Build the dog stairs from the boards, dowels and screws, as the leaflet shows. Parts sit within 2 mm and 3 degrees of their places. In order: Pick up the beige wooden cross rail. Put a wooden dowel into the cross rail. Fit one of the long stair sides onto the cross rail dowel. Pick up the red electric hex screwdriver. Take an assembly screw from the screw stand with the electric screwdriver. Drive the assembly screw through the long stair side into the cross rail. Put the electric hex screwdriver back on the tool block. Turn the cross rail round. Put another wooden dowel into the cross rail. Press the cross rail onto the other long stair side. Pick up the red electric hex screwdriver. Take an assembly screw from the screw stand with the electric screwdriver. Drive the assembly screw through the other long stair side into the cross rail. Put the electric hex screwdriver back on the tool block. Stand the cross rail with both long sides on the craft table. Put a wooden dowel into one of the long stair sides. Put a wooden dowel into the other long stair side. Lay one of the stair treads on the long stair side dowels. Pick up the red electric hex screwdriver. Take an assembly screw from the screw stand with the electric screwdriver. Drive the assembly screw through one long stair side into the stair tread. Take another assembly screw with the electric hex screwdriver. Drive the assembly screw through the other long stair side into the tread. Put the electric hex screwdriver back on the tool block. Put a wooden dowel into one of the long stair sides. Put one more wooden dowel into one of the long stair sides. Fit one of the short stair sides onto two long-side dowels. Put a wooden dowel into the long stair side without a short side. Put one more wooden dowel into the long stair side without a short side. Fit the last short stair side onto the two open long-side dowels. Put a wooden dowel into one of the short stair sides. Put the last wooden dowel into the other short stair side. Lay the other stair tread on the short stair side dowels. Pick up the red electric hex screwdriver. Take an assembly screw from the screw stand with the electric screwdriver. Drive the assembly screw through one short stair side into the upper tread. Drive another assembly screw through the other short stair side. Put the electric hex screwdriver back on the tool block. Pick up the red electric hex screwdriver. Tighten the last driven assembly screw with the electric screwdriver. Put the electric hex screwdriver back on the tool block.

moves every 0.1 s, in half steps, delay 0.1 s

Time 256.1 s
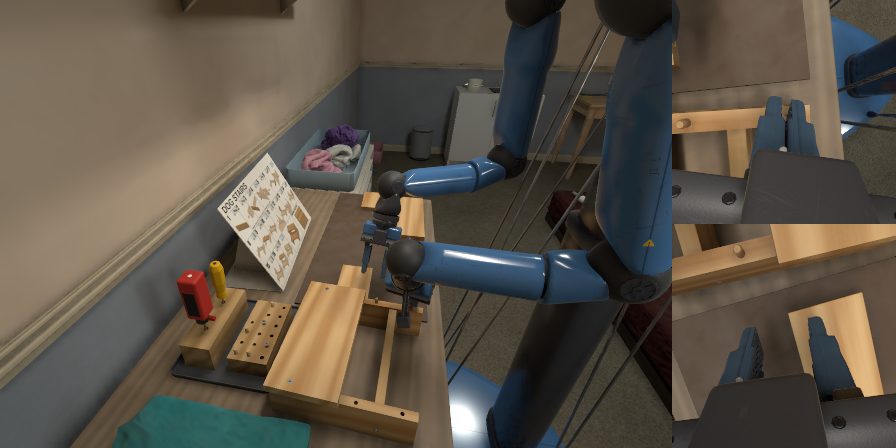C531 R525644424481592465405492530040e613581463 L547644400524586545589499454006e606578347

hold
L500512500
L500522500
L500524500
L500522500
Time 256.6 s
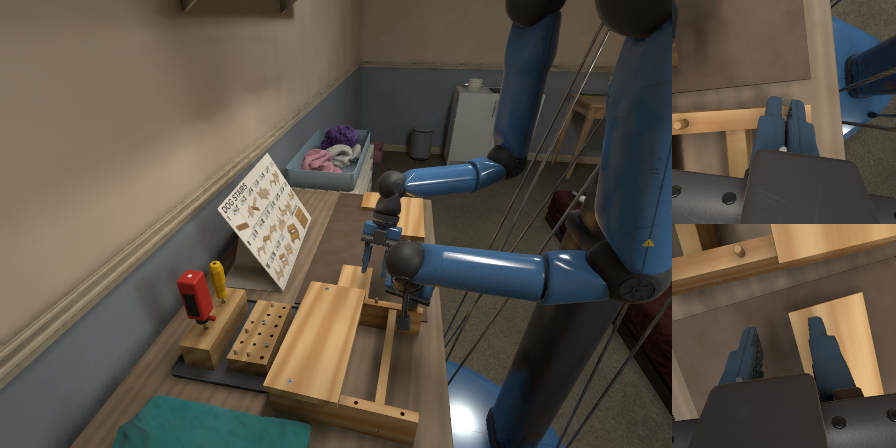C531 R525644424481592465405492530040e613581463 L547645400524586545589499454006e606578348

L500510500
L502498499498500501514
L502496499
hold
L500496500
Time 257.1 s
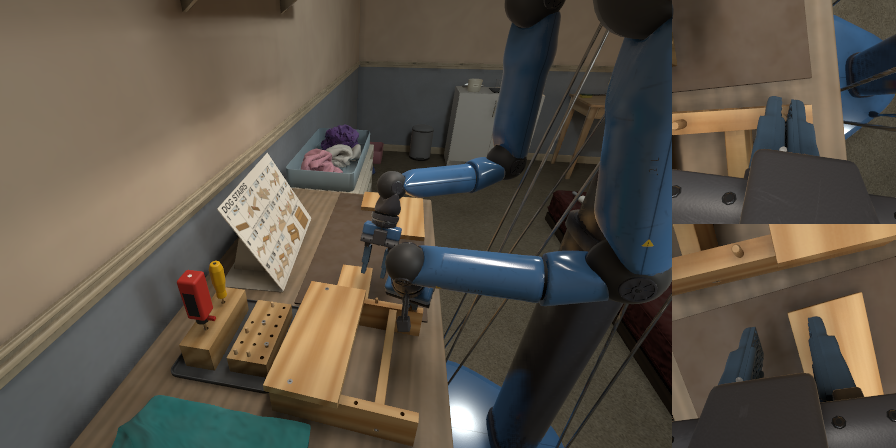C531 R525644424481592465405492530040e613581463 L546646400524586545589499454010e606578347

hold
hold
L500496500
L500480500
L503468501
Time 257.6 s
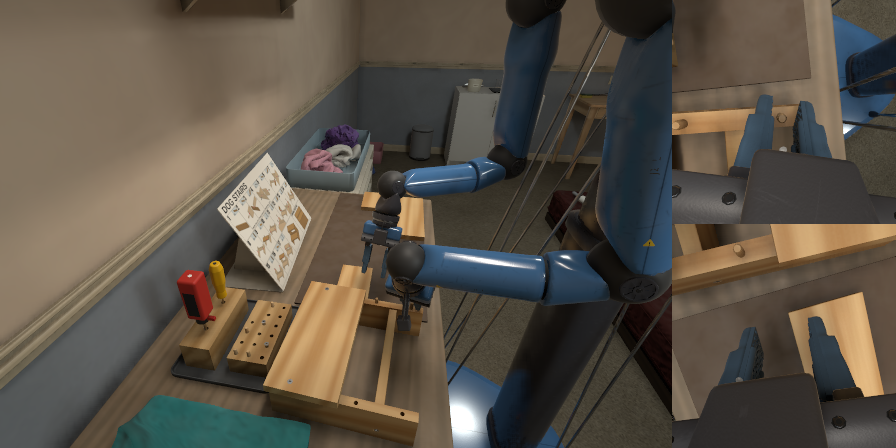C531 R525644424481592465405492530040e613581463 L547645400524586545589500454020e606578347

L513476498
L525494497
L519510498499500503500
L506522499
L500528500
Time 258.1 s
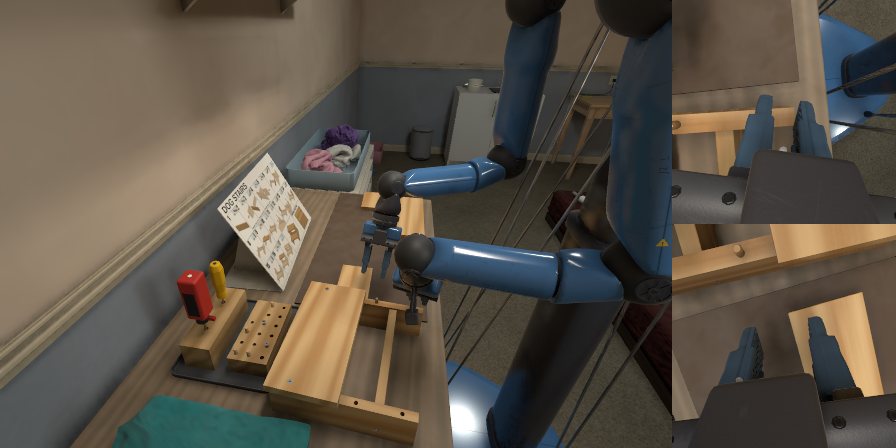C531 R525644424481592465405492530040e613581463 L550642399523587544589500454020e610577345

L498528501
L498536501
L498534501
L500516500
L500494500
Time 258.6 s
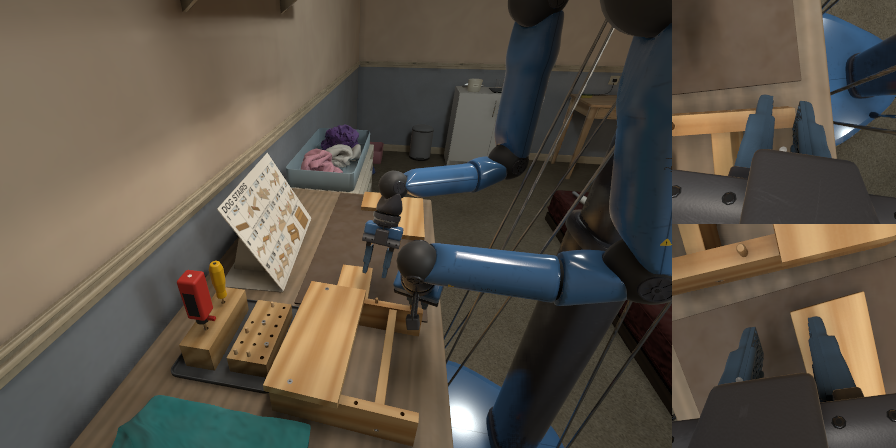C531 R526644424481592465405492530040e613581463 L550645399521586546589502454020e610577346

L498470501
L498452501
L504466498
hold
hold
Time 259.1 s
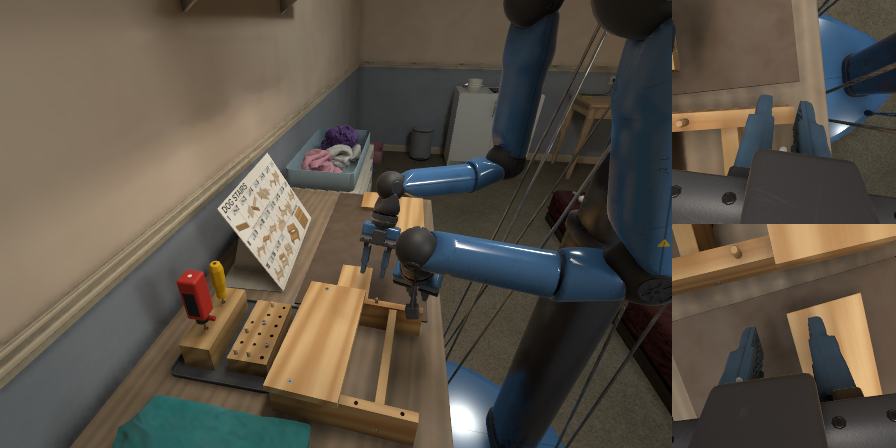C531 R525644424481592465405492530040e613581463 L550638399523587544589500454020e611577345

hold
hold
hold
L498500501
L498498501
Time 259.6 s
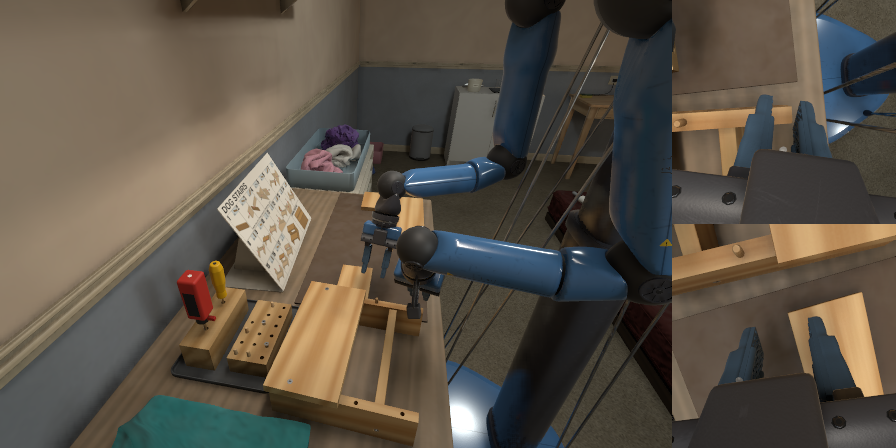C531 R525644424481592465405492530040e613581463 L550638399523587544589500454020e611577345

hold
hold
L497500499
hold
R494506512506500499540
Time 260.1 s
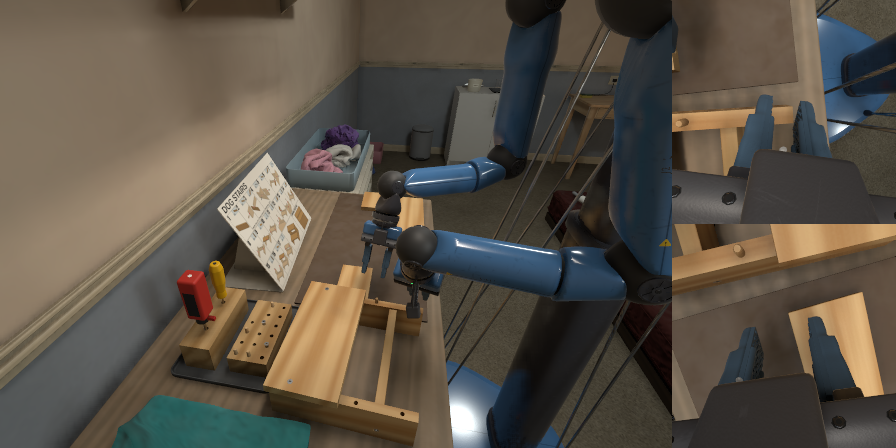C531 R525644424481592465405492530040e613581463 L550637399523587544589500454020e610577345

R487514528513498496540
R480518545521494492540
R475520559526494490540
R476520565527494487540
R477516569529494486539
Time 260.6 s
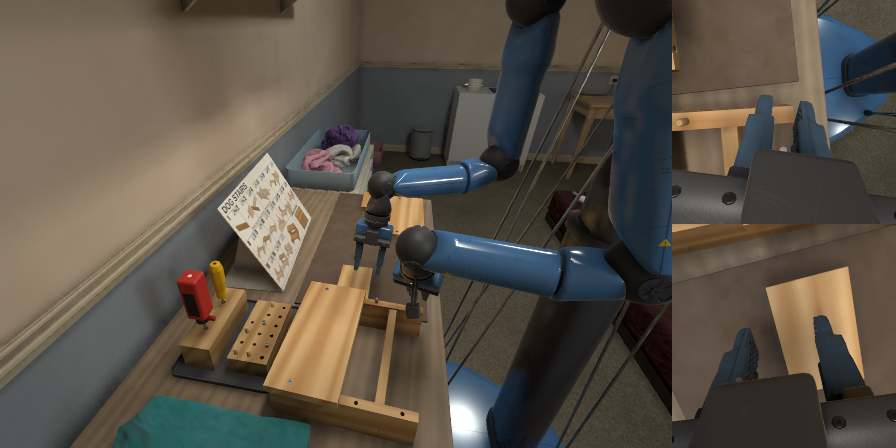C531 R520648435488597480403494525063e604581461 L550637399523587544589500454020e610577345

R480516565527494487500
R485524556523494487500
R490534540515496490500
R496542520509498496500
R499536507
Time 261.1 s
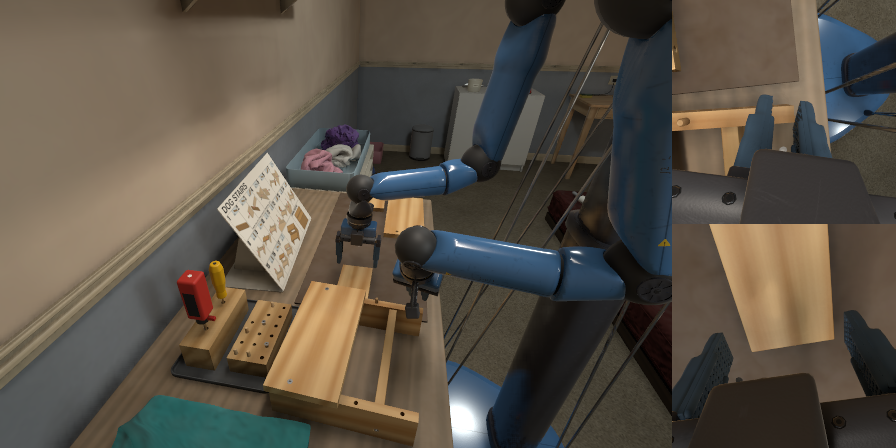C531 R516656449500600499402500519094e594581460 L550638399523587544589500454020e610577345

hold
R500502500
hold
hold
R499506498498502492500
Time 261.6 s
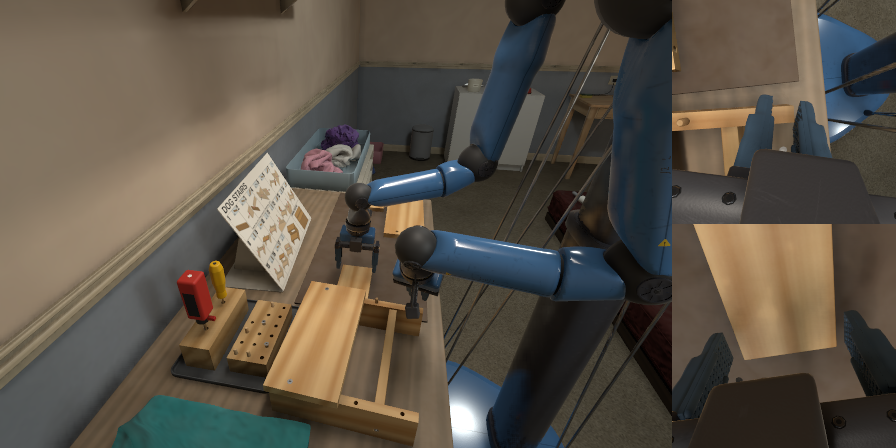C531 R516659450500600500402500519094e593581460 L550638399523587544589500454020e610577345

R497514499497502484500
R496518500498500486500 L500500500
R498518501500500491500
R504514498
R508510498
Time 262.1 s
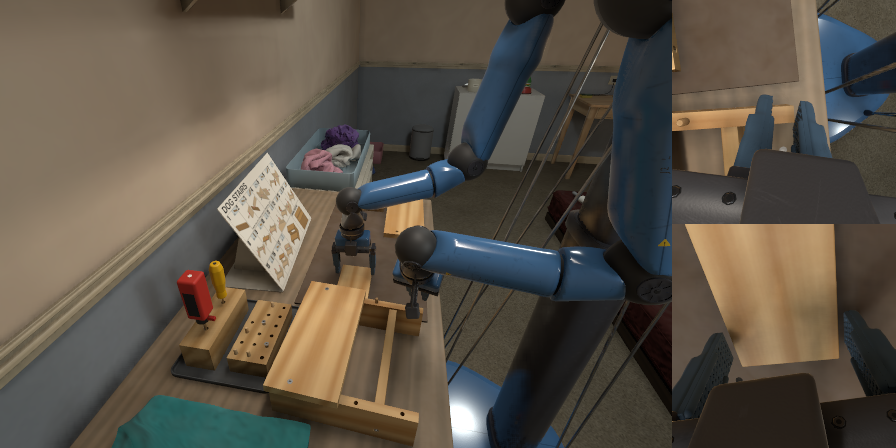C531 R516663450510599499403510520094e586579459 L549638399523587544589500454020e610577345

R506512499501500506500
R502514499502500513500
R500512500502500513500
R498510501503500510500
R498506501501500506500
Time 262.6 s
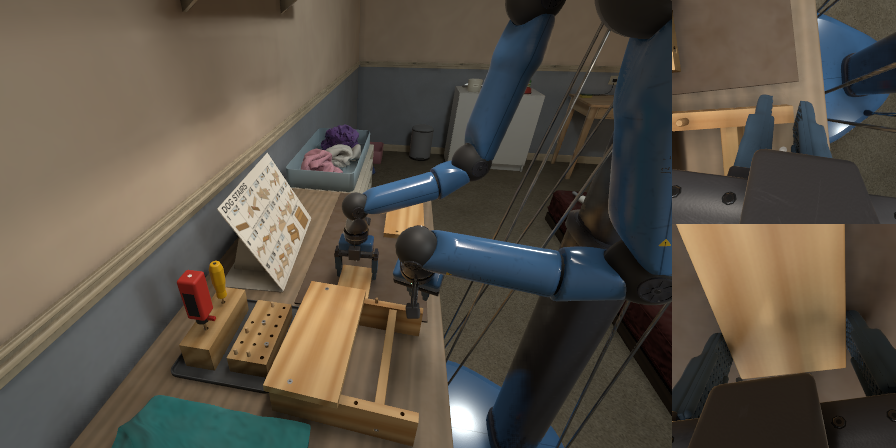C531 R516666449502600500402502520094e590580459 L550638399523587544589500454020e611577345

hold
R500500500
R500500500500500500460
R500500500500500500460
R500500500500500500460
hold
